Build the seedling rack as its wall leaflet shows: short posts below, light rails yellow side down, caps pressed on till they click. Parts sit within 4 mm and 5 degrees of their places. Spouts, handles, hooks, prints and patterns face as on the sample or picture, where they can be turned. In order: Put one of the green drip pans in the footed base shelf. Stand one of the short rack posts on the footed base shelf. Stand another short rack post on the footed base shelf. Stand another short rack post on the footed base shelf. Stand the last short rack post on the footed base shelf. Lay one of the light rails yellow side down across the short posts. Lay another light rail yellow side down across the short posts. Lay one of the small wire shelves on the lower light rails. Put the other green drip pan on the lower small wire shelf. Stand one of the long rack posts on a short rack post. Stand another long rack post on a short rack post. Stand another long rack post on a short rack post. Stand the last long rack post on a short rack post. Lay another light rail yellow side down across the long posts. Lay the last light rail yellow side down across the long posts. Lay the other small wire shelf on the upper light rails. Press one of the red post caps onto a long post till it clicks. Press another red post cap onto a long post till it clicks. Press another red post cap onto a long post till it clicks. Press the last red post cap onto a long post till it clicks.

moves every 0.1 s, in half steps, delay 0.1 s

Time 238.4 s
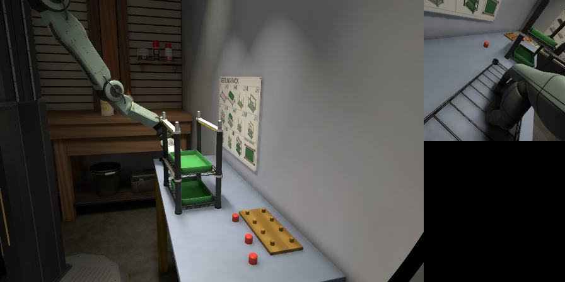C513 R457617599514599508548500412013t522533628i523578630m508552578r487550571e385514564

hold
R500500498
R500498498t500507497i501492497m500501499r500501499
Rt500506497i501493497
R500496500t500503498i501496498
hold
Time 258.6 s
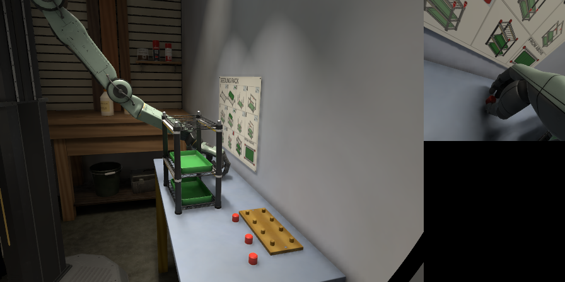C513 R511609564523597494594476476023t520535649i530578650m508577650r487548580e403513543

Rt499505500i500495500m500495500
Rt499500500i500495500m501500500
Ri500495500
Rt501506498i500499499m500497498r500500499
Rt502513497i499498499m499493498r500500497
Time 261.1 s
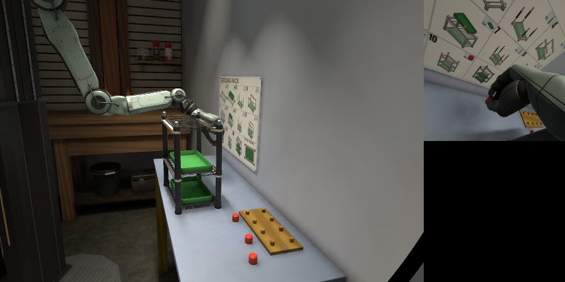C513 R503567568522598496597478490011t520542648i531572649m508573650r487552568e382524535

R448408494500480506500i500499500r500499504
R443412487500478506500
R439418479500478504500
R437422471500478504500
R434428461500476506500
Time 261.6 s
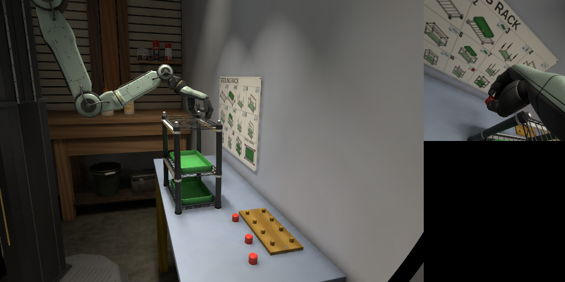C513 R487543567519598500598481510012t520542648i531572649m508573650r487550573e374527530

R434436451500476506500
R431446441500476506500
R431454435500476506500
R429466431498476506500
R431476427498476506500
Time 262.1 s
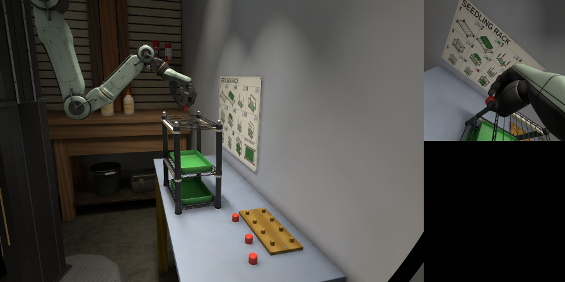C513 R468526553516599505593484532012t520542648i531572649m508573650r487550573e367528524

R437488429500478506500
R447496436500482504500
R462502452500488504500
R477506467500494504500
hold
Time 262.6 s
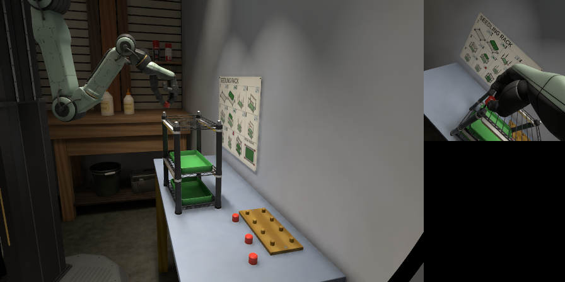C513 R452522537513599507585485550012t520542648i531572649m508573650r487550573e360529520

R500502496
R502500500498500502500
hold
hold
hold
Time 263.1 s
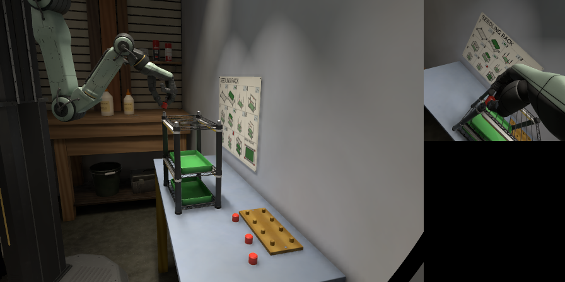C513 R450522535511599507585487551012t520542648i531572649m508573650r487550573e360529520

hold
R502512498502500502500t499505499r500499501
R502524496504500502500r500499502
R500526498
R500524498
R500524500i499498499
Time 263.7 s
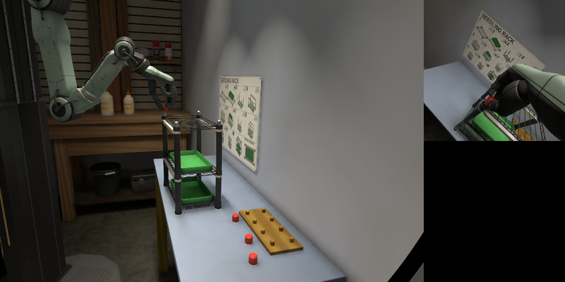C513 R451526534510599509585487551012t519542649i531572649m508573650r487549574e357529520

R500520500m500495498
R500518500
hold
hold
R502508500t501506498m500496499
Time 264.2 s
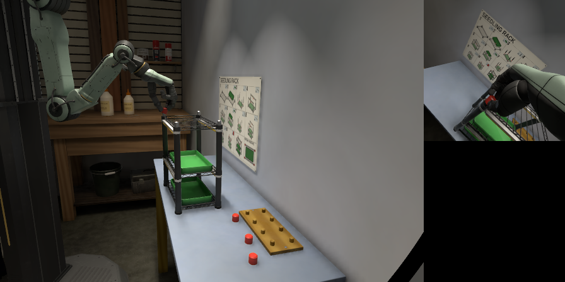C513 R451528534512599509585485551012t519542649i531573649m508573650r487549575e355530520

R500496500
R500484500
R500474500
R500472500
R500478500
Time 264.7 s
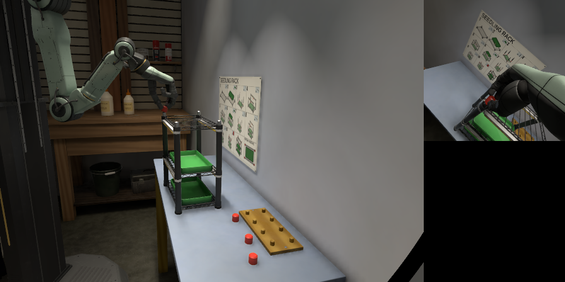C513 R451525534511599509585487551012t520542648i530573649m508573650r487549575e358530520

R500488500
R500496500
hold
hold
hold
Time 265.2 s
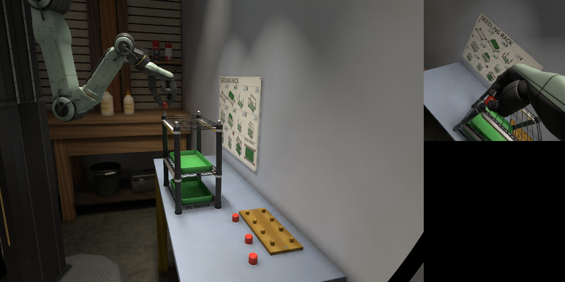C513 R451522534511599508585487551012t520542648i530573649m508573650r487549575e361529519

R500512498502500500500
R500524498502500502500t500505499i500498500r500500501
R498528500
R498524500
R500522500
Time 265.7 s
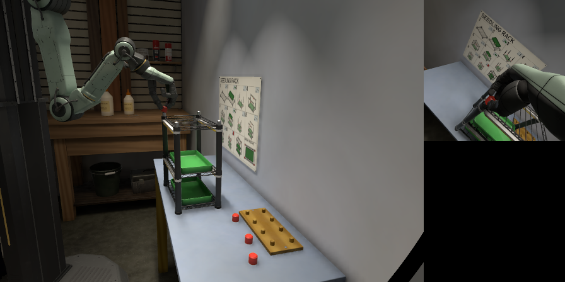C513 R451527534510599509585487551012t520542649i531573650m508573650r487549576e358529520

R500520500
R498518498
hold
hold
R502506500
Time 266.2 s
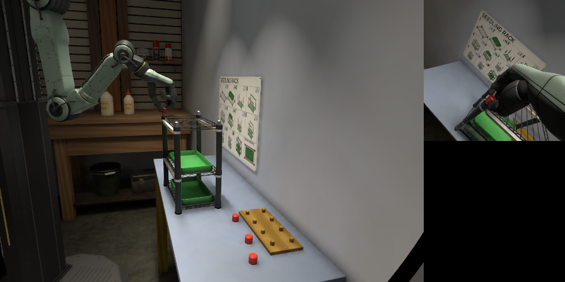C513 R450528534511599510585486551012t520542648i531573650m508573650r487549576e355529520

R500496500
R500484500
R500474500
R500470500
R500476500
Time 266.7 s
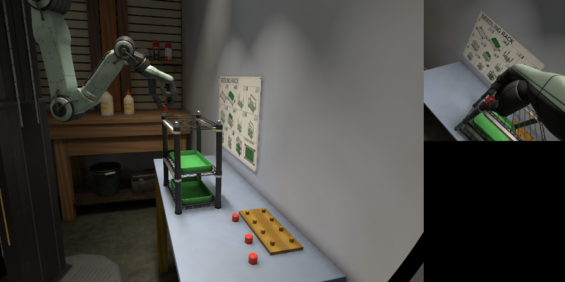C513 R451524534510599509585487551012t520542649i531573650m508573650r487549576e358529520

R500488500t500506498
hold
hold
hold
hold
R500512500502500500500
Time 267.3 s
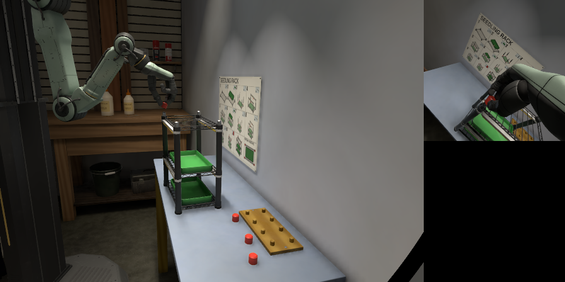C513 R451522534510599509585487551011t520542648i531573650m508573650r487549576e361529519

R502524500504500500500
R500528498
R500526498
R500524500
R500520500
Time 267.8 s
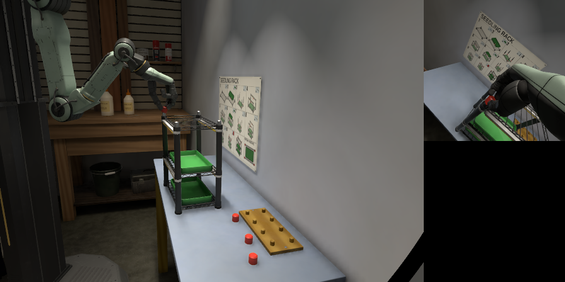C513 R451527534510599511585486550011t520542648i531573650m508573650r487549576e357530520

R498516500
R500516500
hold
hold
R498510500502496498500
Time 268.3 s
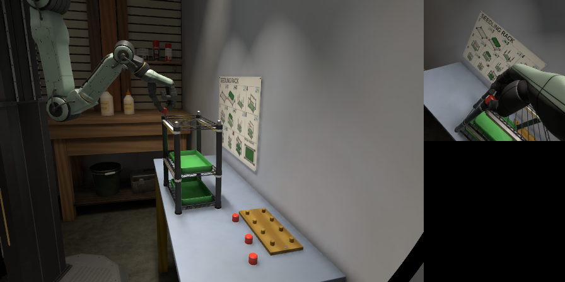C513 R451528534511599511585485550012t520543648i531574650m508573650r487549576e355530520

R496504498504490490500
R496504498503486488500
R496504498503486488500t500504499m500495498
R496504498505486488500
R498504498505486488500
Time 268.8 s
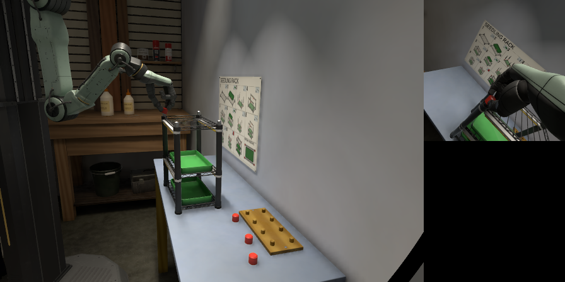C513 R451528534517597515580477556012t520543648i531574650m508573650r487549576e352530521

R498504496505486488500
R496504496505484488500
R496502496505484488500
R498502498507486488500
R498504498507486488500
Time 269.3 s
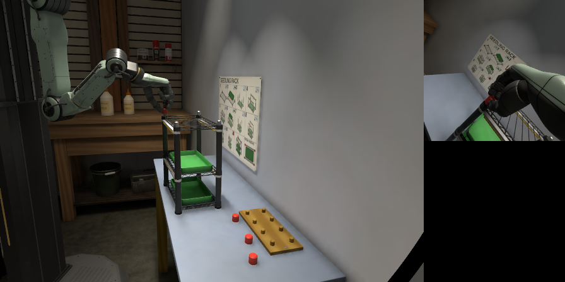C513 R450528533527593524567464566012t520542648i531573650m508573650r487549576e349530522

R498506496505486488500
R498508496506488492500
R500512498506492494500
hold
hold
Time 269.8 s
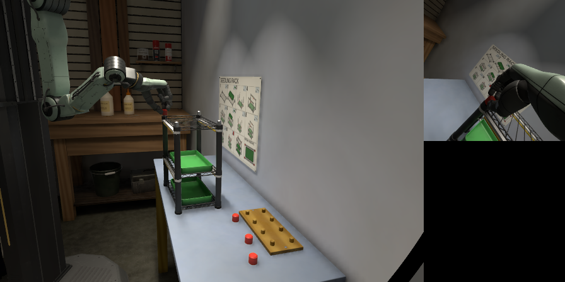C513 R450530533533589533555454570012t520542648i531573650m508573650r487549576e348530522

hold
hold
hold
R500510500
R498520500
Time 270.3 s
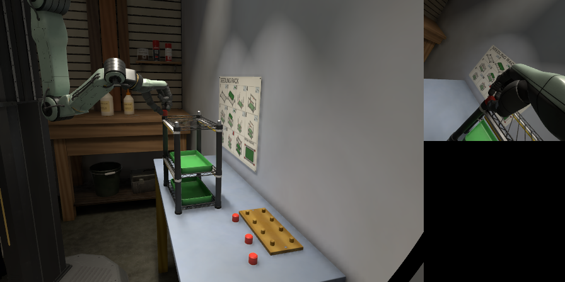C513 R450530533533589533555454570012t520542648i531573650m508573650r487549576e348530522

R498526500
R500530500
R502530502
R504528502
hold
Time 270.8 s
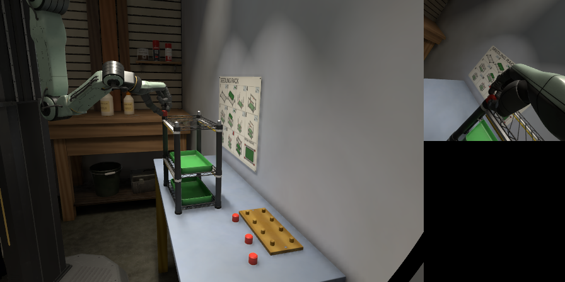C513 R449532533535587534554452569012t520545647i532576650m508575650r487549576e346529523

hold
R504514502i499496499m500495499
R504502502t500501500i500499500m500498500
R504502504t500499500i500501500m500501500
R502502502
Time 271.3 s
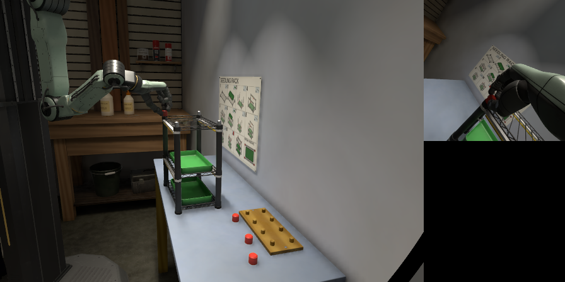C513 R450531533533588533554453570013t520544648i532576650m508575650r487549576e347530523

Rt500499500i500501500m500501500
Rt500499500i500502500m500501500
Rt500497500i500504500m500503500
Rt500491501i499507500m500507500r500500501
Rt500490501m500508500r500500503
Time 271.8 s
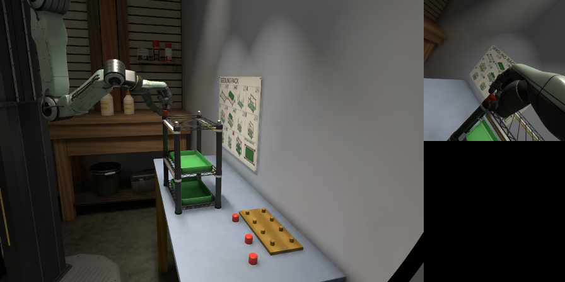C513 R450532533533588533555454570018t520542648i532580650m508578650r487549576e347530523

Ri499501500m500504500r500499503
Rt500495500i500498500m500499500
R500494500t500496500i500499500m500499500r500500501
R500478500r500500501
R504458498
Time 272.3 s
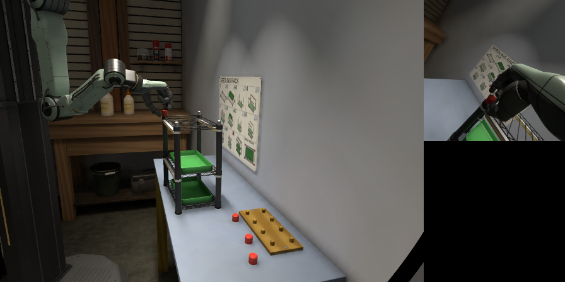C513 R450531533533589533555454570032t520531648i531582650m508583650r487548579e347530523

R510440492498502502500
R519430481498506504500
R533434471498508506500
R548444458498508506500
R564456445498510506500
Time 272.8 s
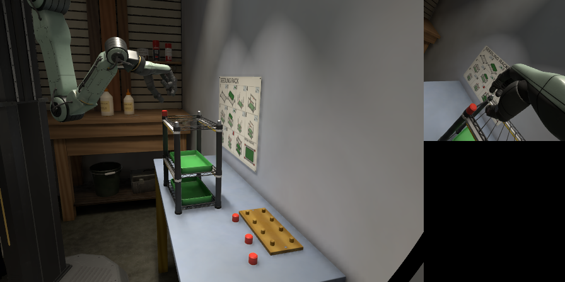C513 R455514528531590530559457568034t520530648i531583650m508583650r487548580e360529517

R573470437496512506500
R577484432496512506500
R579494430496512506500
R581502428496512504500
R581510428496512504500
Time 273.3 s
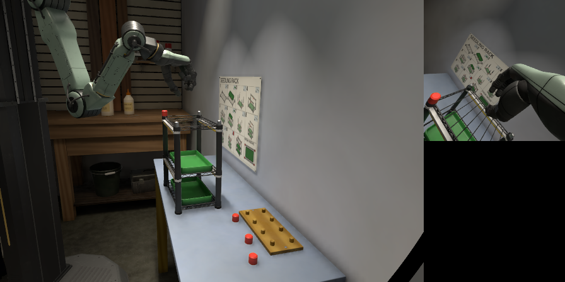C513 R476508510528593525569463562034t520530648i531583650m508583650r487548580e382523504

R579518428496514504500
R579524428496514504500
R575532431496512504500
R573540431496512504500
R571548433496514504500
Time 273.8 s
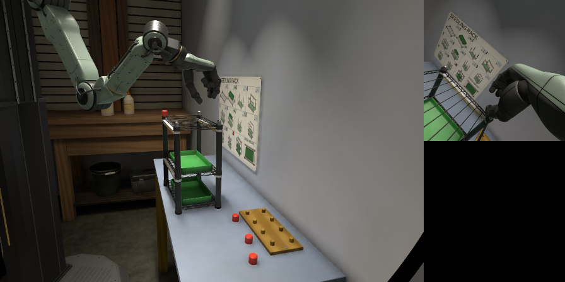C513 R497515490525595520577468555034t520530648i531583650m508583650r487548580e397515495

R567556435494514504500
R559568437494512504500
R552576444496512502500
R544586448496512502500
R536592454494512504500
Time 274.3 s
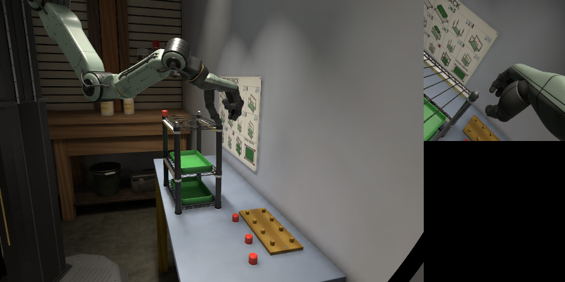C513 R513532473522596515584473547034t520530648i531583650m508583650r487548580e406507488

R530600459494512504500
R524600465494512504500
R519594469496510504500
R515580473496508502500
R509560482496506502500
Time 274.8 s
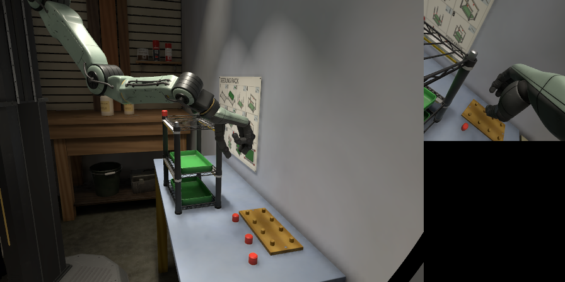C513 R521557462518598511590479539034t520530648i531583650m508583650r487548580e411501484

R506538490496504500500
R502518496
hold
hold
hold
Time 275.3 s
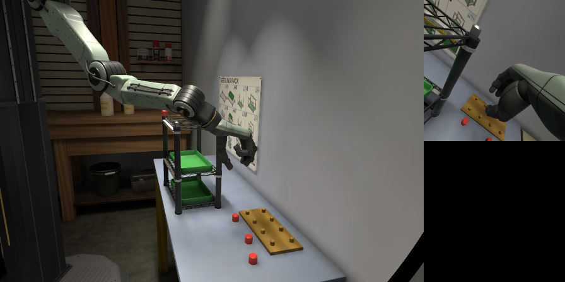C513 R522564460518598508591480538034t520530648i531583650m508583650r487548580e414498483

R500502500
R500510500e500510500
R500524500e500524500
R500536502e500536500
R500546500e502538500
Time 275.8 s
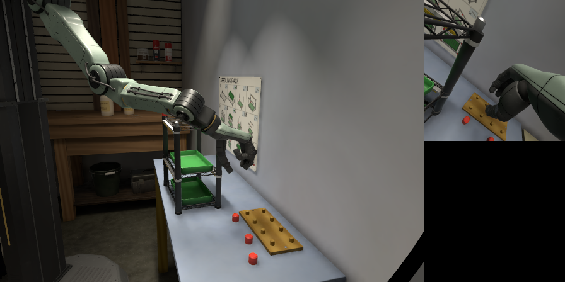C513 R522567460518598508591480538034t520530648i531583650m508583650r487548580e414500483

R500550500e502538498
R500546500e502538498
R500538500e500540500
R500536500e500540500
R500538500e500540500
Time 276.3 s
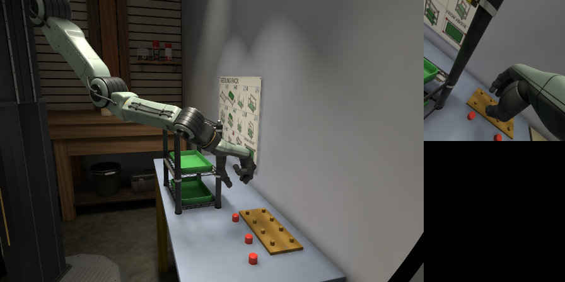C513 R522580460518598508591480538034t520530648i531583650m508583650r487548580e414511482

R500540500e500540500
R500540500e500540500
R500540500e500540500
R500538500e500540500
R500538500e500540500
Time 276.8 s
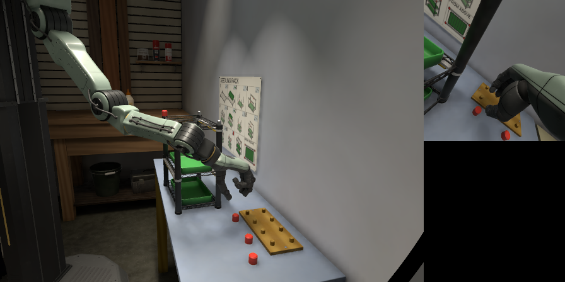C513 R522591460518598508591480538034t520530648i531583650m508583650r487548580e414522482

R500538500e500540500
R500532500e498542502
R500520500e498536502
hold
hold
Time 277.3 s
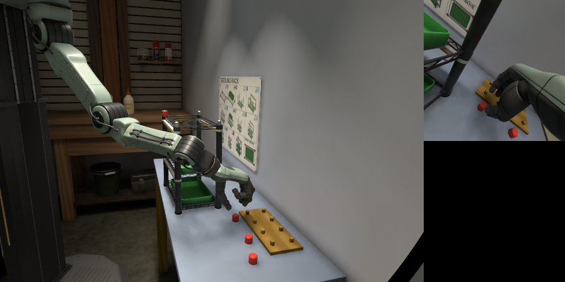C513 R522599460518598508591480538034t520530648i531583650m508583650r487548580e414533483

hold
hold
R500502502500502502500
R498504504498504502500
R498506504498504502500
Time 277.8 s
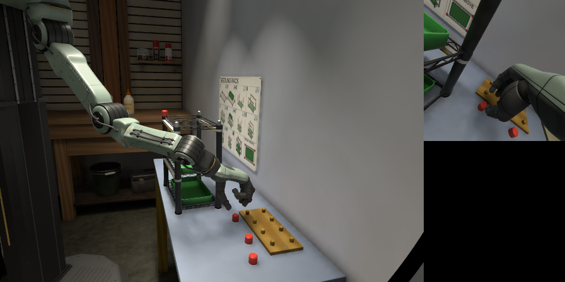C513 R522599460517598508591481537034t520530648i531583650m508583650r487548580e414533483

R498506504
R500502502500502500500
hold
hold
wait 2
R500514502t500503500i500496499m501497500
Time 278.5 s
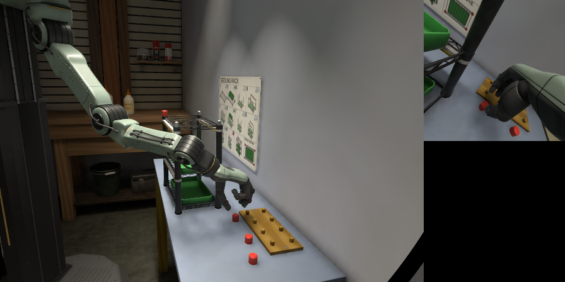C513 R522600460517598507592482535034t520530648i531583650m508583650r487548580e413535484

R500528502t500502500i500497500m500499500
R500538502498500500500t501510498i499494499m500496499r500500498
R500538500t500501500i500499500m500498500r500500501
R500532500t500504499i500498499m500497499r500501500
R500524500t500509498i500495499m500495499r500501497
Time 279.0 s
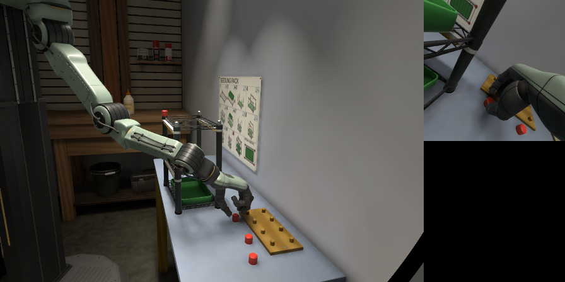C513 R522607461517598506592482535023t520536648i530578650m508580649r487548579e415533484

R498514500t499498500i500501500m500501500r500500501
Rt500502500i500499500m500499500r500499499
Rt499493502i500503501m500502501r500499502
Rr500500501
Rt500496501m500501501
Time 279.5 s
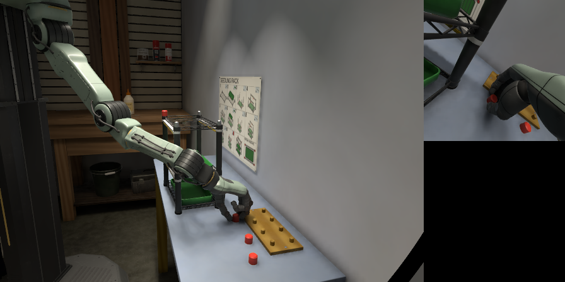C513 R521610461517598506592482535023t519536648i531578650m508578649r487548579e416531483

Rt500501500i500499500m500499500
Rt500505500i500495500m500495500
hold
Rt500504500i500495500m500495500
Rt500499500i500494500m501500500
Rt501505499i500497499m500498499r500500499
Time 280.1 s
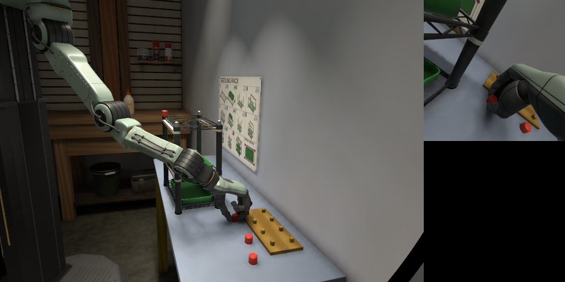C513 R521610461517598506592482535018t519538649i531575650m508575650r487548580e416531483

Rt501511497i499496498m500496498r500500496
hold
Rt501509498i499497499r500500496
Rt501509498i499496499r500500497
Rr500500497
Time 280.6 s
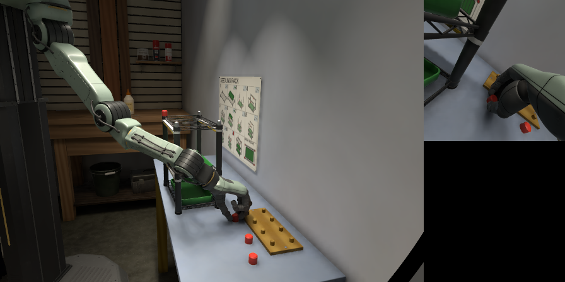C513 R521610461517598506592482535015t519539648i531573650m508574649r487549576e416531483

Rt501509497m500496498r500500497
Rr500501497
R500498500
R500488500r500501497
R500476500
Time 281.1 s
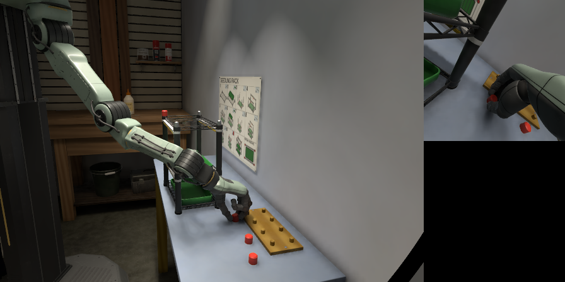C513 R522610461517598506592482535015t520539648i531573650m508575649r487549571e416531483

R500464500
R500452500r500501498
R502430496502502500500
R504416490502504502500m499495499r500502499
R503406484502506502500t501511497i499495498
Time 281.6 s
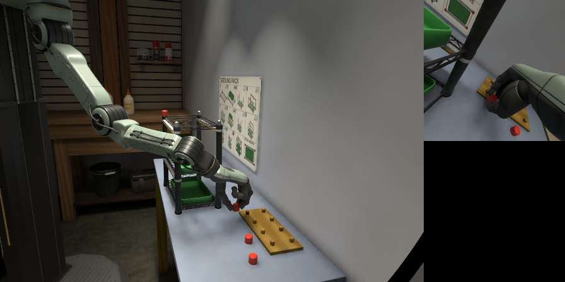C513 R522598460517598506592482534015t520539648i531573650m508574649r487551568e412535485

R503402480502506502500t501512496i499494498m499494498
R501402480502508504500t501513496
R499402484502510504500t501514496i499493498m500493497
R496400492500512504500
R490400500498514504500
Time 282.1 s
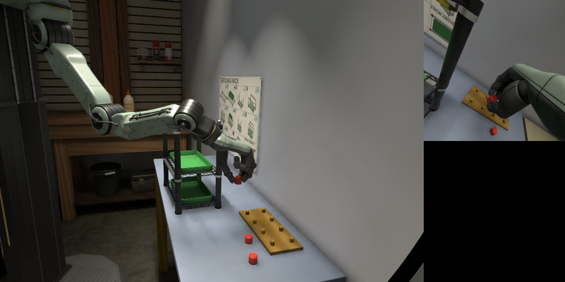C513 R522572456515599507595483527014t520540648i531573649m507574649r487552568e413534483

R486402511498516502500
R485404521500518502500
R483406529500520504500
R481408533498522504500
R478412543498524504500
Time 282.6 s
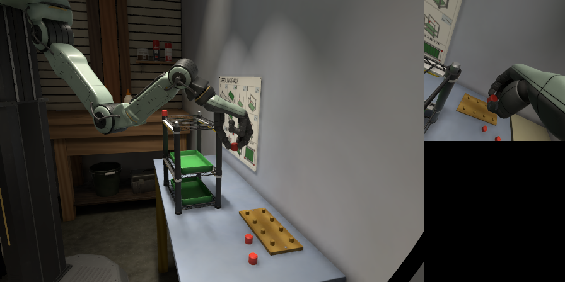C513 R518545459514599503598486511014t519540648i531572649m508574649r487552568e415534485

R476418553498524504500
R475434561500524504500
R477450565500524504500
R479470569500524504500
R481486567498520504500
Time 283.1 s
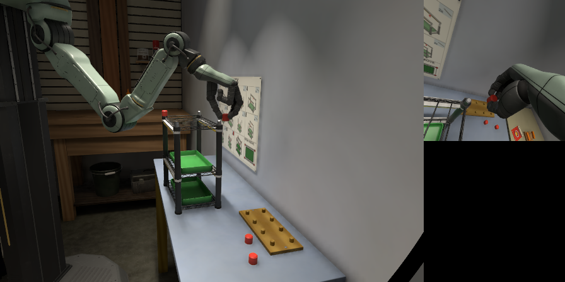C513 R512526471512599500599488490014t519540648i531572649m508574649r487552568e419534494

R486498555498514504500
R492504538500508504500
R497504518500504502500
hold
Rt500509498i499496499m500496499
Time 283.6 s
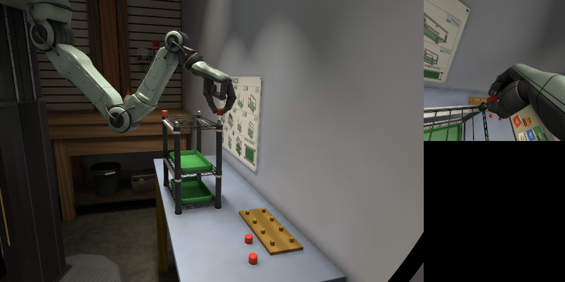C513 R508523485510599497596490476014t519540648i531572649m508574649r487552568e419536503

hold
hold
hold
hold
R498512500500500502500t502515495i499493498m500493497
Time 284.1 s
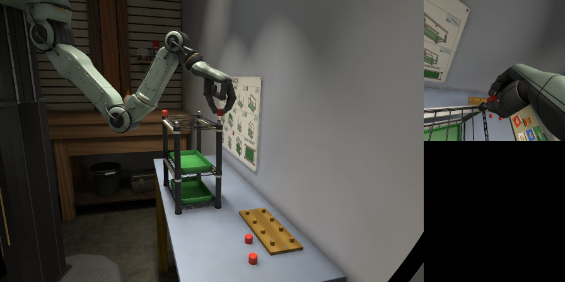C513 R508524485510600497596490476015t519539648i530573650m508574650r487552568e419536503

R496524500t502519493i499491497m500491496
R498526500t502520493m500490496
R498524500t502519494i498491497
R498524500i498491497
R500520500
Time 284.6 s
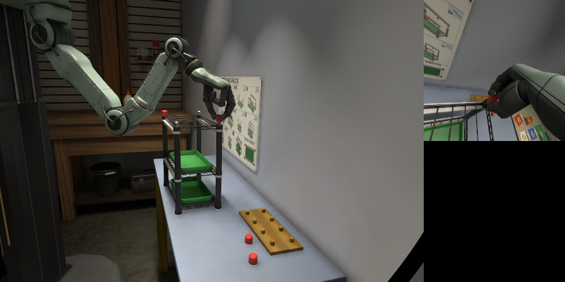C513 R507529485509600497597491476013t519541648i531572650m508574649r487552568e417538504

R500512500
hold
hold
R500508500
R500518500
